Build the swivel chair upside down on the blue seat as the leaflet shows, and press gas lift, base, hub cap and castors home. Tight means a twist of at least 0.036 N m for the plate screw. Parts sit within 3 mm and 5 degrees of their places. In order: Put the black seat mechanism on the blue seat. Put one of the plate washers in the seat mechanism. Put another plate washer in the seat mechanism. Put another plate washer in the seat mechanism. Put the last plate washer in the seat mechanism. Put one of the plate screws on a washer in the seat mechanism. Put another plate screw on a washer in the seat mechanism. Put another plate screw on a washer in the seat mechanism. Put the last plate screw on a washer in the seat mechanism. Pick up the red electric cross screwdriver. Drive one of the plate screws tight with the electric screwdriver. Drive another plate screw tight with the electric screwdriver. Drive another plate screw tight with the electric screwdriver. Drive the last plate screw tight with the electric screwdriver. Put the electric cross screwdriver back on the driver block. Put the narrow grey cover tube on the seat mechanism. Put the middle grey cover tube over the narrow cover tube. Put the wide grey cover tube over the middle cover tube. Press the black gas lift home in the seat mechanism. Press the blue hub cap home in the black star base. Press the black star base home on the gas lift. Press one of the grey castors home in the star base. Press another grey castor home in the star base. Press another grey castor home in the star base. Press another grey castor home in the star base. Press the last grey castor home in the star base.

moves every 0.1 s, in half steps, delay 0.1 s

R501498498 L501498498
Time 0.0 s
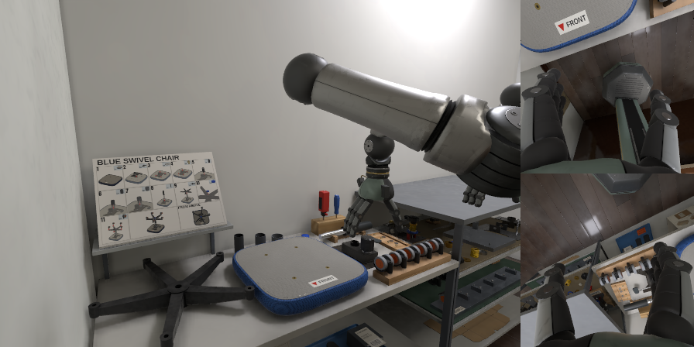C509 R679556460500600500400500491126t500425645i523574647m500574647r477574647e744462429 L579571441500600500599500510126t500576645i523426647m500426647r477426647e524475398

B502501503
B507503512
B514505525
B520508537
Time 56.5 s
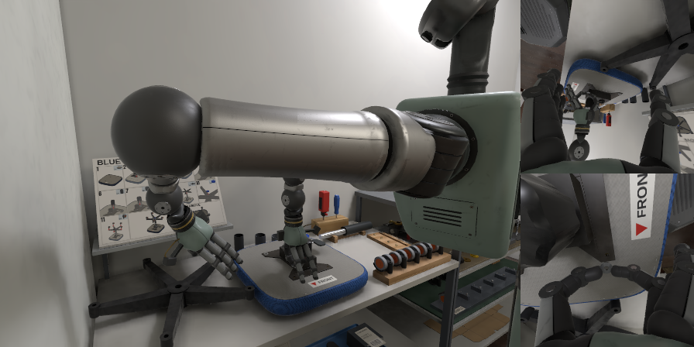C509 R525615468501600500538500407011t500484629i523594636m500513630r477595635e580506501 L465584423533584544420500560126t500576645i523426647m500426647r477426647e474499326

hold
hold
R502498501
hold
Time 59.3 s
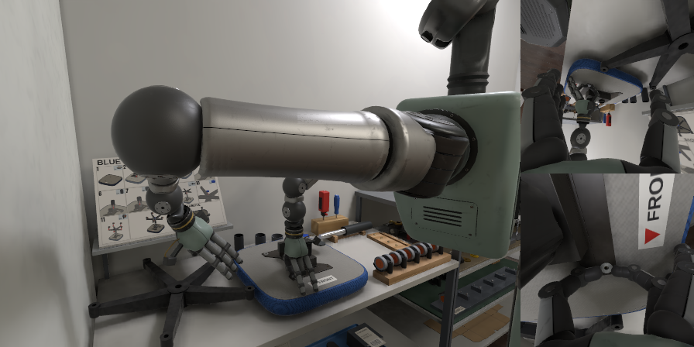C509 R525623468500600500538500407013t500483629i523594635m500514631r477595635e579512500 L465584422533584544420500560126t500576645i523426647m500426647r477426647e474499326

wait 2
R502496499
R502490499
R502472499i500503498m500501500r500502498
R502448499i500505496r500505496
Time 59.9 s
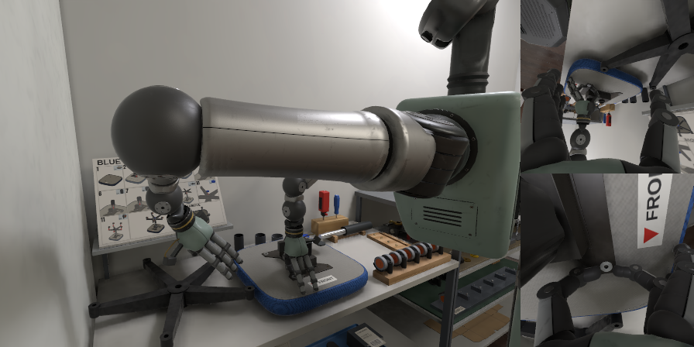C509 R525622468500600500538500407015t500482629i523594635m500515631r477595635e579511500 L465584422533584544420500560126t500576645i523426647m500426647r477426647e474499326

R502422501i500506495r500506496
R504400499i500505496r500505496e512434505
R507392504i500504497
R516400514500502500500r500501499
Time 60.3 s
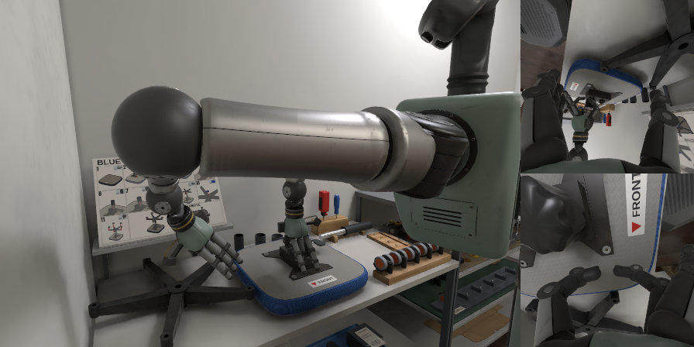C509 R525604468500600500538500407016t500482628i523601630m500516631r477601631e581501502 L465584422533584544420500560126t500576645i523426647m500426647r477426647e474500326

R533426531500508500500r500503497
R554456550500512500500
R571484566498514499500
R582504578498516501500e587498548
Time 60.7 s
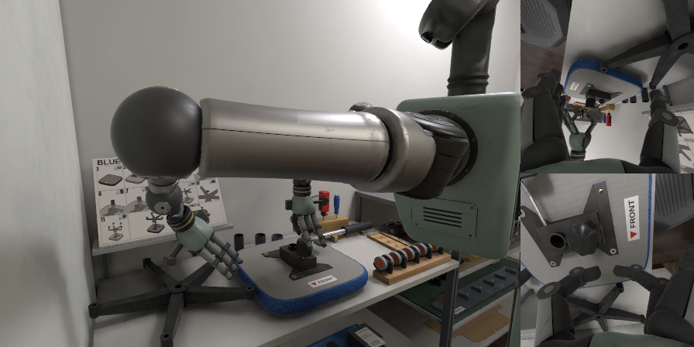C509 R534590476499600500532500405016t500482629i523602629m500516631r477600631e592491508 L465584422533584544420500560126t500576645i523426647m500426647r477426647e474500326

R589514580500518500500
R592518581500520500500
R592520583500520500500
R590522582500518500500
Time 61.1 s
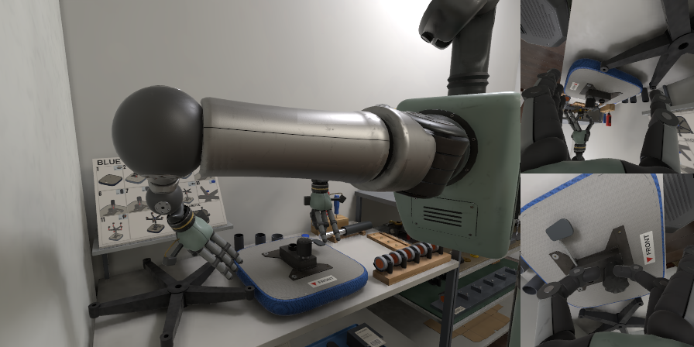C509 R553593494499600499518500402016t500482629i523602629m500516631r477600631e614492519 L465584422533584544420500560126t500576645i523426647m500426647r477426647e474500326

R590522582498518499500e598514518
R588524582498520501500e596516510
R590524584500520500500e594518504
R592524581500518500500e586518498
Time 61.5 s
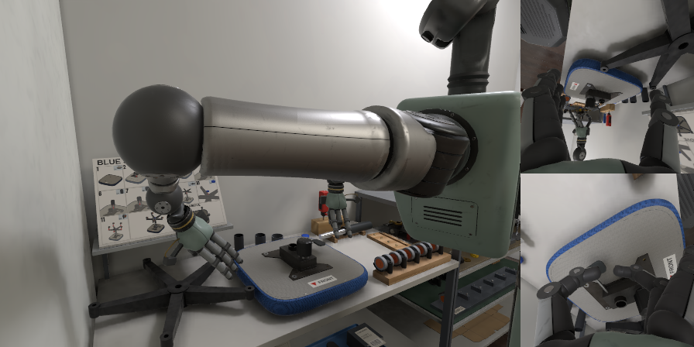C509 R572599513499600498503498400016t500482629i523602629m500516631r477600631e637496523 L465584422533584544420500560126t500576645i523426647m500426647r477426647e474499326

R588522582500518500500
R588526582500520500500
R588528582500520500500
R588528582500520500500
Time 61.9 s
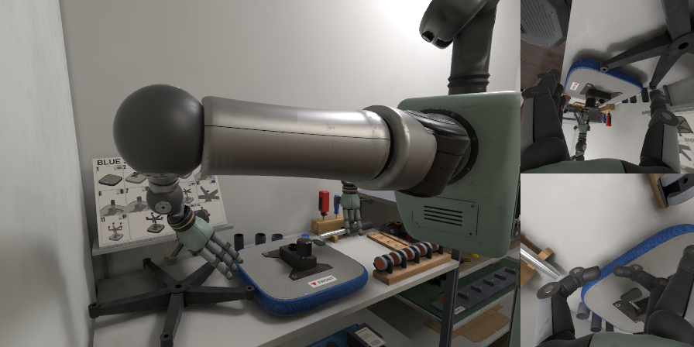C509 R592605532498600498489497401016t500482629i523602629m500516631r477600631e656500522 L465584423533584544420500560126t500576645i523426647m500426647r477426647e474499326

R587530579500518500500
R587530579500518500500
R587530581500520500500
R587530581499520498500
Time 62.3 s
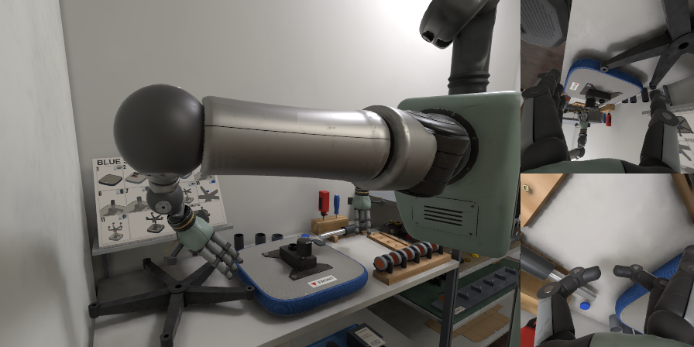C509 R611611550498600497474496403016t500482629i523602629m500516631r477600631e668505519 L465584423533584544420500560126t500576645i523426647m500426647r477426647e474499326

R585530581499518498500
R585532581502520499500e498526501
R587534581502520499500
R587536579500520500500
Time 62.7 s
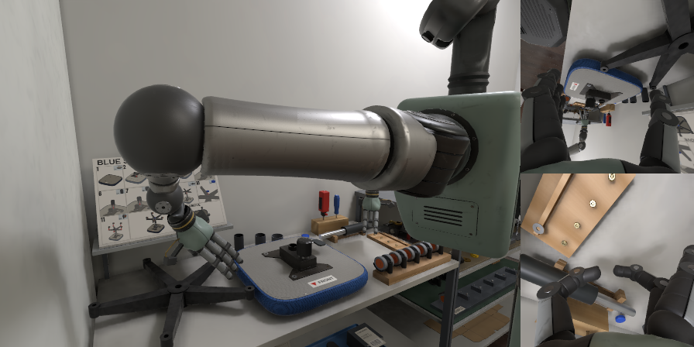C509 R630619568498600497460496408016t500482629i523602629m500516631r477600631e670510518 L465584423533584544420500560126t500576645i523426647m500426647r477426647e474499326

R579534574500518500500
R572532568502516499500
R555522554502512499500
R538512534502508499500
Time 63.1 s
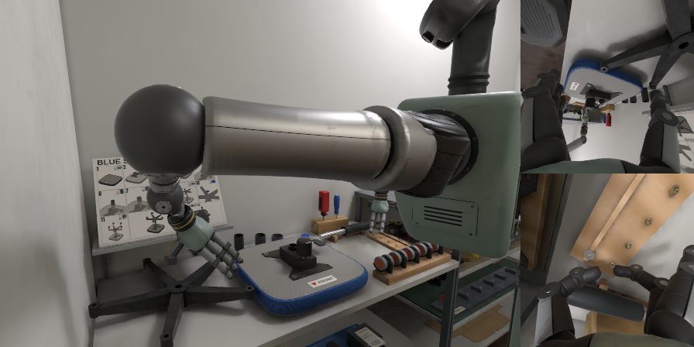C509 R646627584497600496449495414016t500482629i523602629m500516631r477600631e662517521 L465584423533584544420500560126t500576645i523426647m500426647r477426647e474499326

R521504515
R507500504
hold
hold
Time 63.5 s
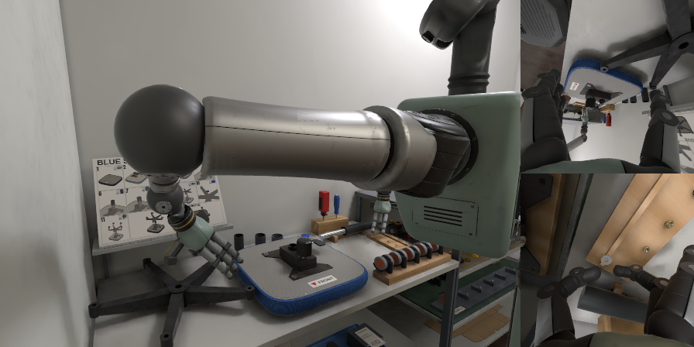C509 R650628587497600497447496415016t500482629i523602629m500516631r477600631e656521522 L465584423533584544420500560126t500576645i523426647m500426647r477426647e474499326

hold
R499498498500502500500
R501500498
R501508498
R501514498
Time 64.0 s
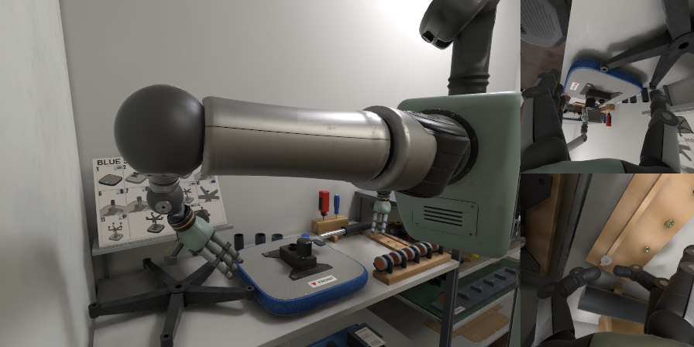C509 R650629588497600496446496416016t500482629i523602629m500516631r477600631e656522522 L465584423533584544420500560126t500576645i523426647m500426647r477426647e474499326

R501518498
R501518498
R501512498
R499506498
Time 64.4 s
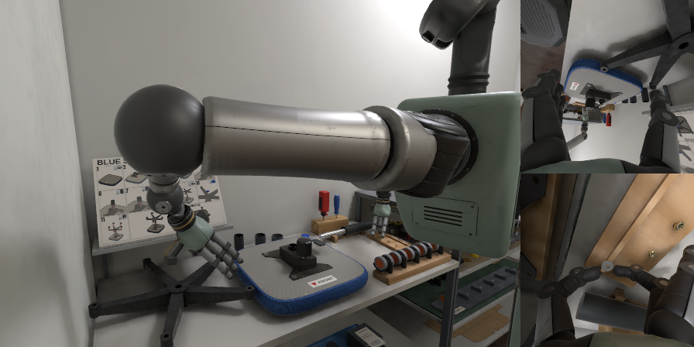C509 R650633588497600496446495416016t500482629i523602629m500516631r477600631e654525521 L465584423533584544420500560126t500576645i523426647m500426647r477426647e474499326

R499500498
hold
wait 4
R498498494
hold
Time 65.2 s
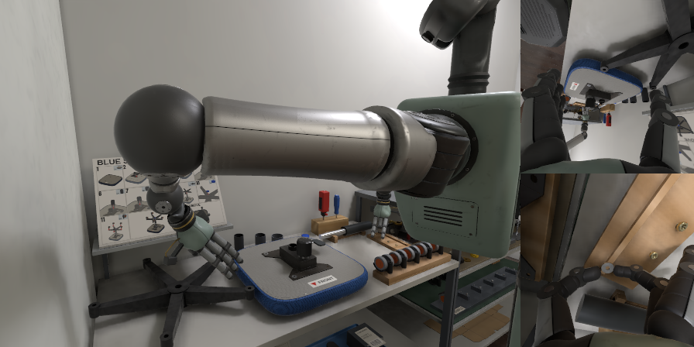C509 R650634588497600497446496416016t500482628i523602629m500516631r477600631e653526521 L465584423533584544420500560126t500576645i523426647m500426647r477426647e474499326

hold
hold
Rt500503500m500497500r500502498
Rt500505500m500495500
hold
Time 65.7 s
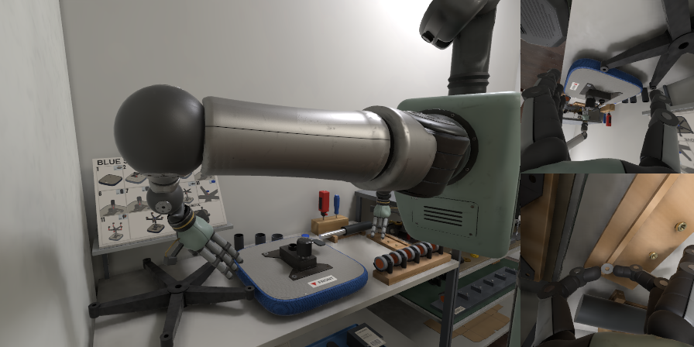C509 R650634587497600497446496416014t500483629i523602629m500515631r477600632e654525521 L465584423533584544420500560126t500576645i523426647m500426647r477426647e474499326

Rt500500499m500499499
Rt500500499i500496504m500498498r500500499
Rt500502499i500494505m500496498r500499501
Ri500494505m500497499r500498501
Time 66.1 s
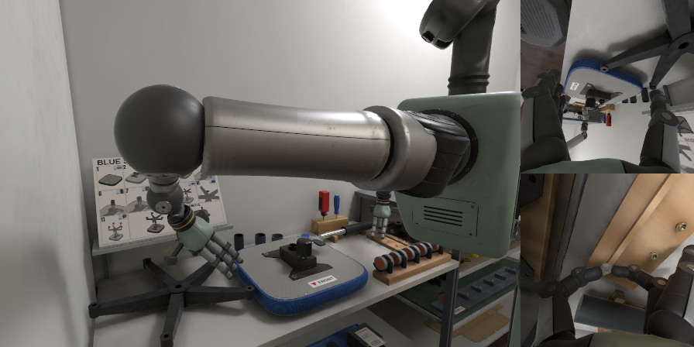C509 R650634587497600496446496416011t500484629i523601631m500513630r477598633e654525521 L465584423533584544420500560126t500576645i523426647m500426647r477426647e474499326

Rr500499500
Ri500496503r500499500
Rr500495503
Ri500497502
R501496498
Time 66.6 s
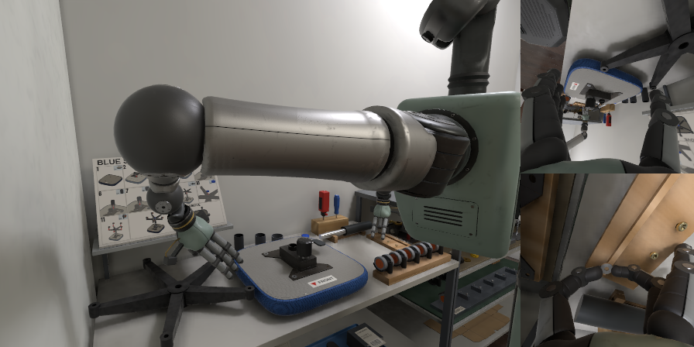C509 R650634587497600497446496416011t500484629i523595636m500513631r477595635e654525521 L465584423533584544420500560126t500576645i523426647m500426647r477426647e474499326

R501494498i500498501r500499501
R498488494500498500500
R494482491500496500500t500501499i500501500r500501500
R482476480500492500500r500501499
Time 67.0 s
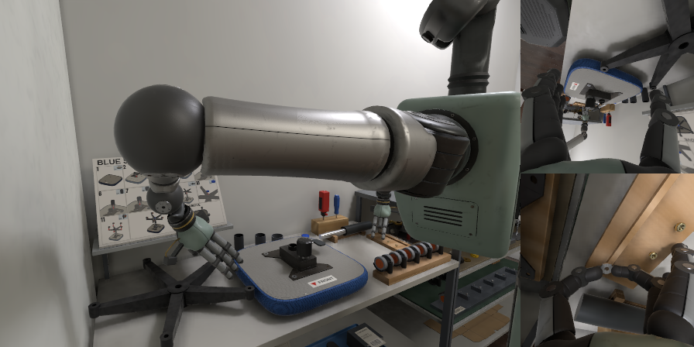C509 R650633587497600496447496415011t500485629i523592637m500513631r477592637e655524521 L465584423533584544420500560126t500576645i523426647m500426647r477426647e474499326

R467470461500484500500i500501499r500501499
R450464443502476499500i500503497m500498499r500501499
R435460426502470499500i500504497
R426462416501466502500r500501499
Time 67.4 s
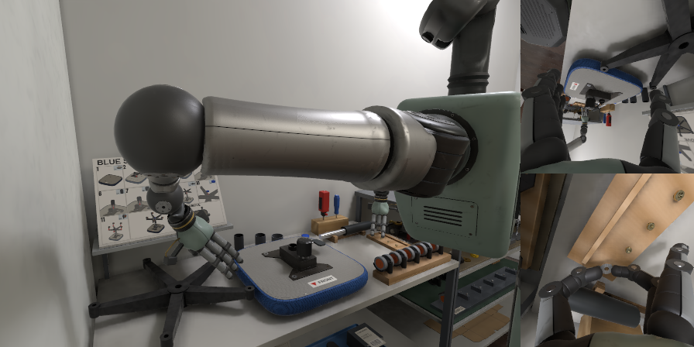C509 R643627579498600497457496410011t500484629i523592638m500513631r477593636e665516520 L465584423533584544420500560126t500576645i523426647m500426647r477426647e474499326

R423466413501464502500
R421470411500464500500
R423474413500464500500
R421478411501464502500
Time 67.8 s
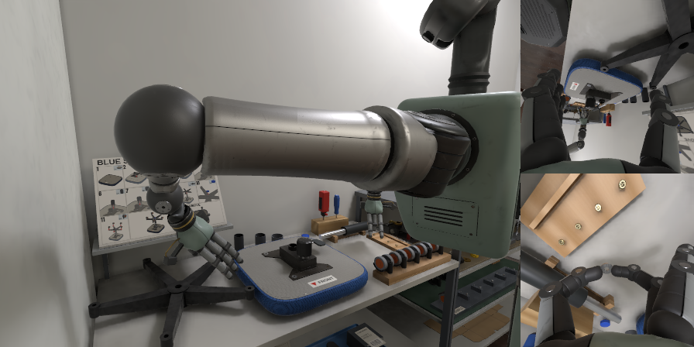C509 R626620561499600498482498402011t500484629i523597634m500513631r477594636e673512517 L465584423533584544420500560126t500576645i523426647m500426647r477426647e474499326

R421480411501464502500
R421480411500464500500
R421482411500464500500
R421486411500466500500e445490521
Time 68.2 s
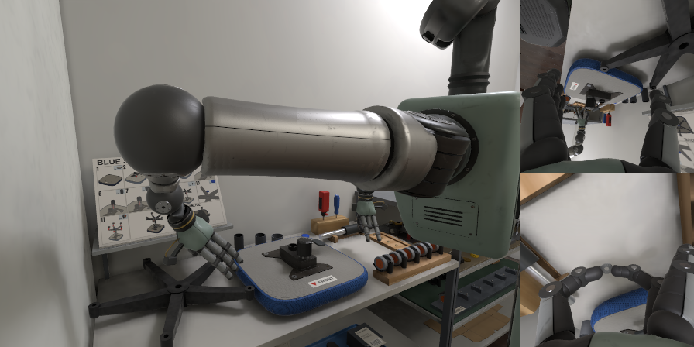C509 R609615542499600499510499400011t500484629i523598634m500513631r477594635e671511518 L465584423533584544420500560126t500576645i523426647m500426647r477426647e474499326

R421492411500464500500
R421494411500464500500
R423496411500464500500
R421496411500464500500e405498517
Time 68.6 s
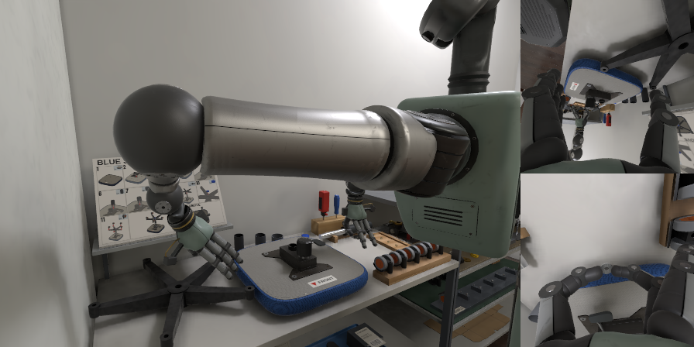C509 R591613522500600499536500407011t500484629i523598634m500513631r477594635e658509522 L465584423533584544420500560126t500576645i523426647m500426647r477426647e474499326

R423500413500466500500e397498510
R421504411500466500500
R421508411500464500500
R429512417500466500500
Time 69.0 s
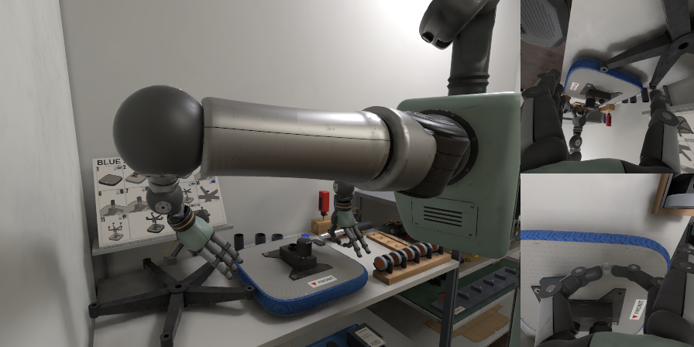C509 R574613502500600500560500420011t500484629i523598634m500513631r477594635e635510524 L465584423533584544420500560126t500576645i523426647m500426647r477426647e474500326

R438514427500470500500
R450510443501476502500e425508482
R468506463501484502500e451504486
R485502481e475504492
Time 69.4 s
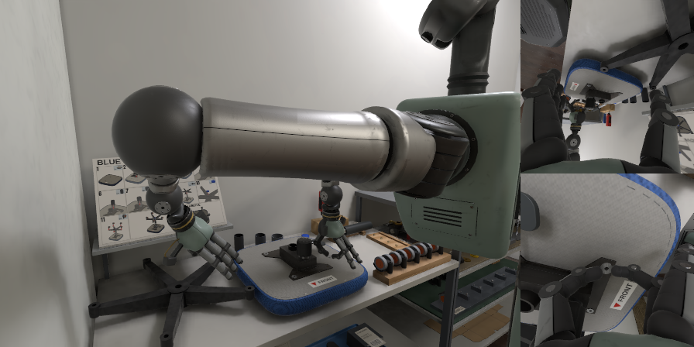C509 R559616486501600501577500436011t500484629i523598634m500513631r477594635e615512520 L465584422533584544420500560126t500576645i523426647m500426647r477426647e474500326

R496500493498498501500e489498497
Re500500500
hold
hold
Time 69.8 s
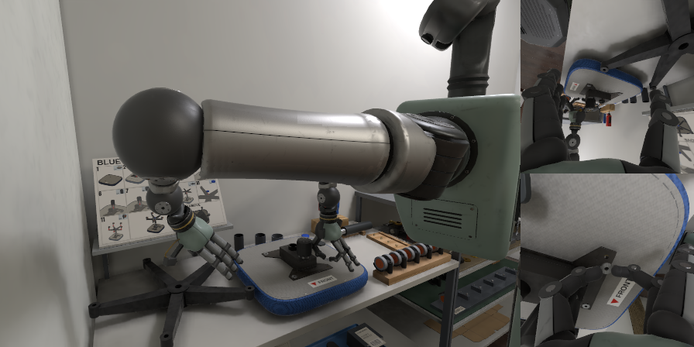C509 R557617484501600500579500439011t500484629i523598634m500513631r477594635e611513519 L465584422533584544420500560126t500576645i523426647m500426647r477426647e474500326

hold
hold
hold
R503500503
hold
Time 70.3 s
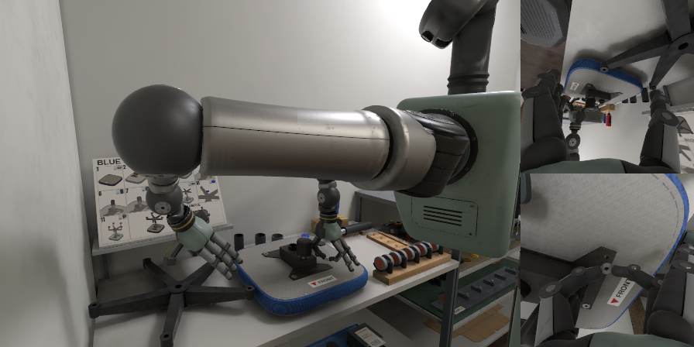C509 R557617484500600500579500438011t500484629i523598634m500513631r477594635e612513520 L465584422533584544420500560126t500576645i523426647m500426647r477426647e474499326

hold
hold
R504504499
R504510501
R505518503
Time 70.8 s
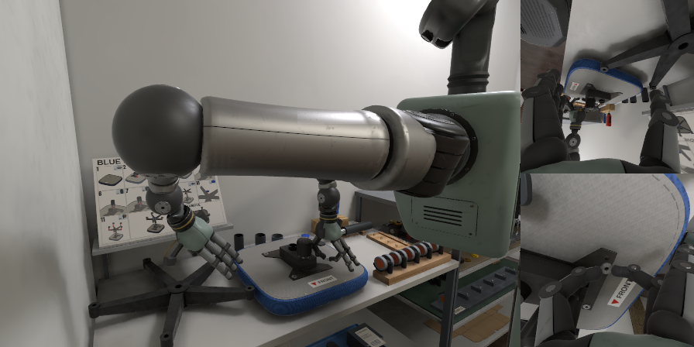C509 R557617484500600500579500438011t500484629i523598634m500513631r477594635e612513520 L465584422533584544420500560126t500576645i523426647m500426647r477426647e474499326

R505522503
R504520501
R504516501
R504512499
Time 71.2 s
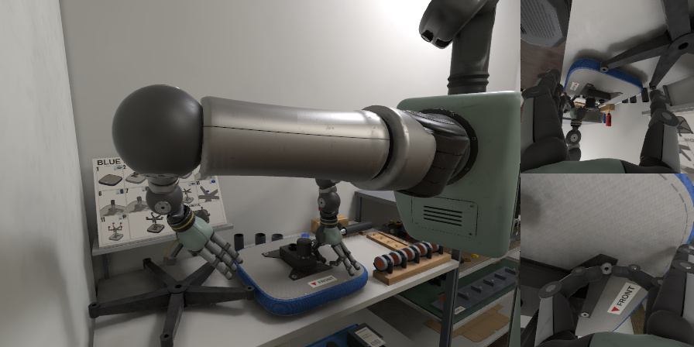C509 R558622485500600500579500438011t500484629i523598634m500513631r477594635e612516519 L465584422533584544420500560126t500576645i523426647m500426647r477426647e474499326

R502508499
hold
hold
Rt500501500r500499501
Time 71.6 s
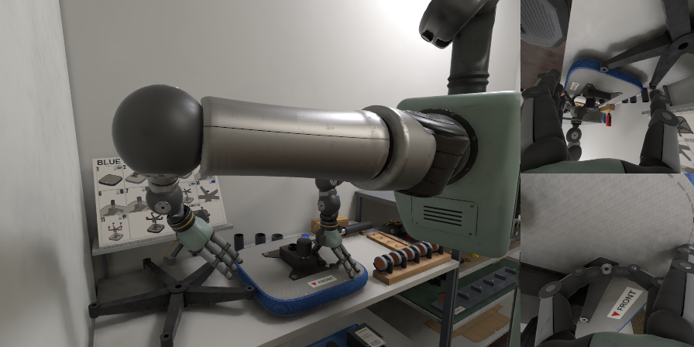C509 R558624485501600500579500438011t500484629i523598634m500513631r477594635e612517519 L465584422533584544420500560126t500576645i523426647m500426647r477426647e474499326

Rm500499500r500501500
Rt500499500m500501500r500499500
Rr500499500
Rt500498500m500502500r500500499
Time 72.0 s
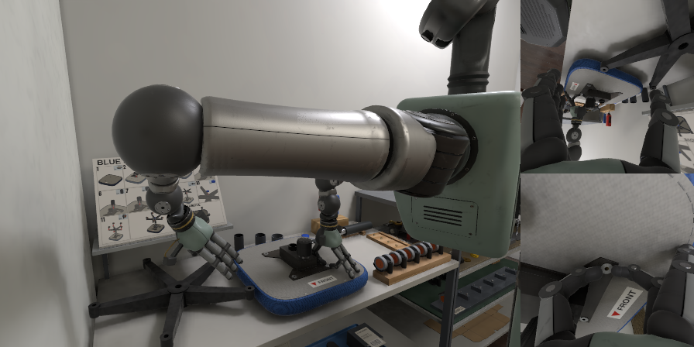C509 R558624485501600500579500438011t500484629i523598634m500513631r477595635e612517519 L465584422533584544420500560126t500576645i523426647m500426647r477426647e474499326

Rt500498500r500501500
Rt500499500m500502500r500500501
Rr500500501
hold
R504494501r500501499
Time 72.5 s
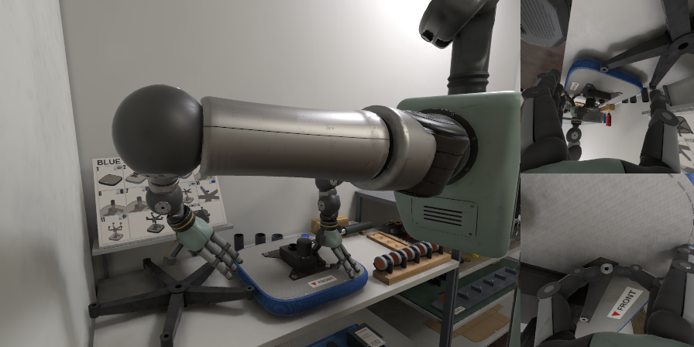C509 R558624485500600500579500438015t500483629i523598634m500515631r477595635e612517519 L465584422533584544420500560126t500576645i523426647m500426647r477426647e474499326

R509490504500502500500
R522484513500508500500i500501499
R540478527500516500500i500503497r500504497
R565476543501526502500i500504497r500505496
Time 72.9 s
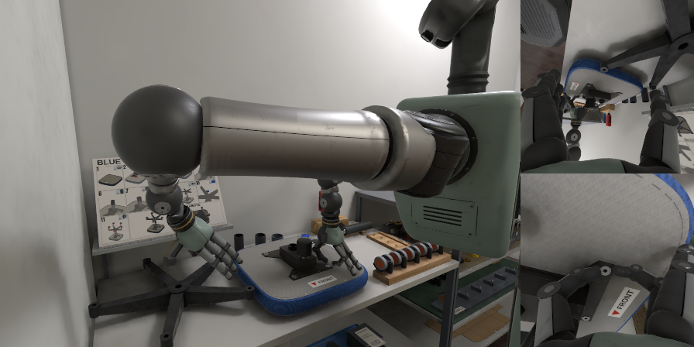C509 R561621487501600500576500435015t500483629i523598634m500516631r477596634e614516520 L465584422533584544420500560126t500576645i523426647m500426647r477426647e474499326

R585476556501532502500r500505496e604482518
R596480566500536500500r500504497e617480513
R599484569500540500500i500503497e618484502
R601486569500540500500
